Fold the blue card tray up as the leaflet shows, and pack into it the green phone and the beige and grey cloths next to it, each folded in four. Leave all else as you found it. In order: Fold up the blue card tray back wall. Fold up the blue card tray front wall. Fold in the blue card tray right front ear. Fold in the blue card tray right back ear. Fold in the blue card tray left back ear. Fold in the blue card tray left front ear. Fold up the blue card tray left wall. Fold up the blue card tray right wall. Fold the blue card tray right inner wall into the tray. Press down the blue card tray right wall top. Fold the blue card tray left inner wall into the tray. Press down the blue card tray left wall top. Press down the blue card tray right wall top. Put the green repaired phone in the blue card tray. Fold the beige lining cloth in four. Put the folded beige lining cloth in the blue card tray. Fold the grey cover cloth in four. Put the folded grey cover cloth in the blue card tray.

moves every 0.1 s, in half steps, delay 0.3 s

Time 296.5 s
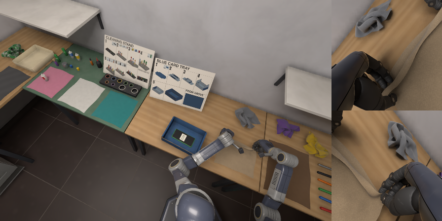C560 R658742319499600499507501600000t516548621i524557625m504555624r488552621l473553609e637729231 L612747336500600500430500428015t515471624i521439625m504443625r487451622l472447609e528722284

Lt500494500i500504500m500504500
Lt500494500i500504500m500504500
Lt500494500i500504500m500505500
Lt500493500i500504500m500505500
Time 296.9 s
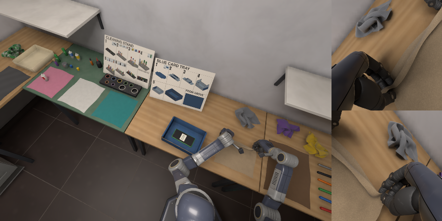C560 R658742319499600499507501600000t516548621i524557625m504555624r488552621l473553609e637729231 L612747336500600500430500428007t515467624i521443625m504448625r487453621l472451609e527722284

Lt500493500i500504500
Lt500498500i500505500
Lt500498499i500505499
Lt500492498i500501500
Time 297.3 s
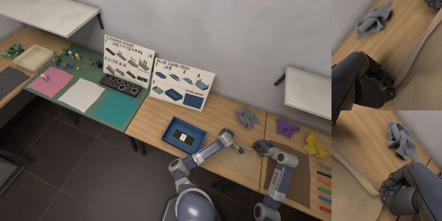C560 R658742319499600499507501600000t516548621i524557625m504555624r488552621l473553609e637729231 L612747336500600500430500428000t515465626i521448625m504451626r487453621l472451609e527722284

Lt501487496i500503498m500503498
Lt502481495i500505498m501505498
Lt502479493i499507497m501506497
hold
